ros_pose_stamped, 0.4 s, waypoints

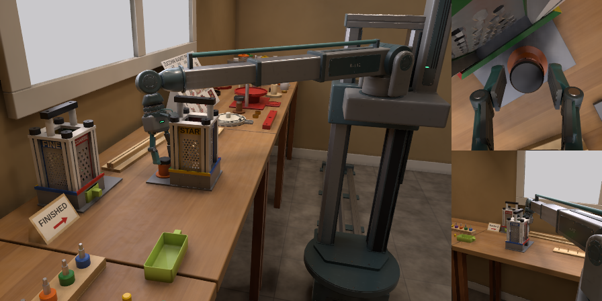R 595 -670 66, 13 23 -96, 87 -49 0, 47. Base. Camera 1564 -239 508, -90 -22 -37, -24 97 2
pose: {position: {x: 0.5951, y: -0.6699, z: 0.0658}, orientation: {x: -0.855, y: -0.501, z: -0.115, w: 0.067}}
gripper: {position: 0.0475}
base: {forward: 0.0000, left: 0.0000, turn_left: 0.000}

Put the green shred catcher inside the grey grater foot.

pose: {position: {x: 0.5946, y: -0.6749, z: 0.0857}, orientation: {x: -0.855, y: -0.501, z: -0.115, w: 0.066}}
base: {forward: -0.0002, left: 0.0000, turn_left: 0.000}
